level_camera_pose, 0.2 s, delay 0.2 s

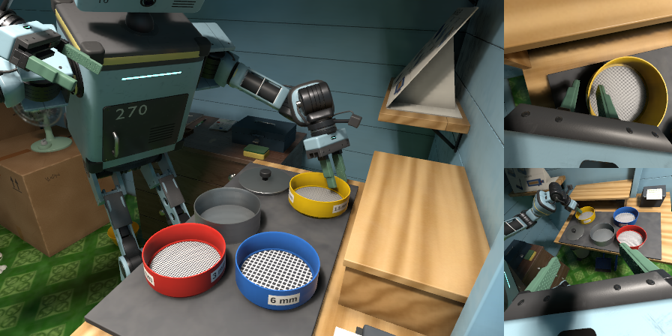R -313 125 617, 84 55 5, 4 4 -100, 110. L 222 386 701, 30 88 -36, -77 1 -64, 32. Camera 437, 1 45 89, 100 -3 0
R422531404584555505504504400110 L556596425530588464423501436032

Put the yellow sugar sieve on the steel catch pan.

L556596425530588464423501436000
